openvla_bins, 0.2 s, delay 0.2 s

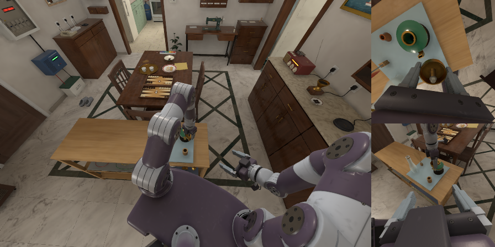R 219 183 632, -53 -18 83, 75 -55 36, 94. L 27 89 936, 0 60 80, 77 51 -38, 59. Base. Camera 1004, 0 -59 -81

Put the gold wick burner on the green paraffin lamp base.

128 128 128 128 128 128 255 116 102 135 128 122 119 132 128 128 128
